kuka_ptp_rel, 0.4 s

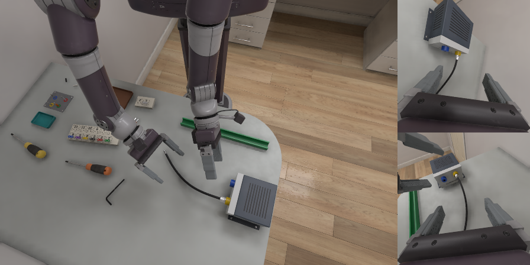R joints 2 62 33 65 102 43 24, 569 -57 148, 40 66 -64, 86 -51 1, 94. L joints -24 53 34 81 47 -41 -121, 565 83 173, 73 21 -66, 69 -16 71, 94. Torso joints 890. Base. Camera 709 78 742, -40 -8 -91, -8 100 -5

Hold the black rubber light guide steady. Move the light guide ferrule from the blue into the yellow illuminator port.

END
